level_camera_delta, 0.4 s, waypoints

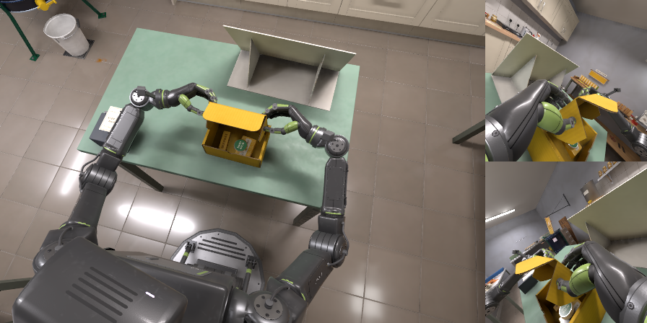R 45 735 394, -97 23 -3, -8 -23 97, 28, tips 16 25 124, 21 68 125, 4 68 125, -13 69 121, -28 71 110. L -139 737 449, 80 23 -55, -60 23 -77, 29, tips 15 -25 125, 21 -69 126, 4 -68 125, -13 -69 121, -27 -71 109. Base. Camera 909, -4 94 34, 100 4 0

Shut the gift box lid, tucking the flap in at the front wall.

R489529464554500484499t500500500i500500500m500500500r500500500l500500500 L490531464554501483499t500500500i500501499m500500500l500500500 B500500500
